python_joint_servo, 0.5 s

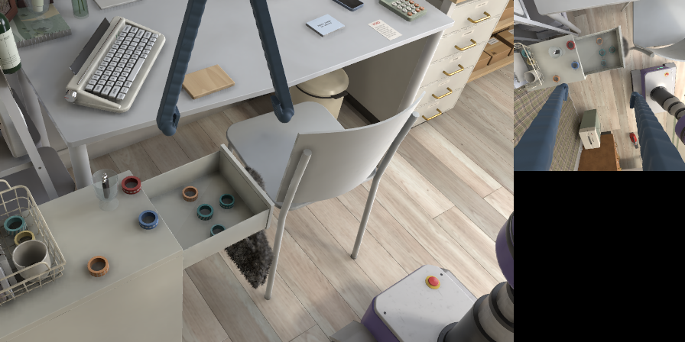R joints -43 43 84 14 60 55, 513 576 254, -23 8 -97, -33 -94 0, 190. Torso joints 222. Camera -61 994 918, 50 -44 -75, -56 -82 11
arm.servo_j([-0.757, 0.758, 1.464, 0.249, 1.051, 0.954])
arm.gripper.move(0.190)
torso.move(0.222)

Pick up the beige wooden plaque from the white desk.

arm.servo_j([-0.474, 0.911, 1.381, 0.510, 1.116, 0.889])
arm.gripper.move(0.183)
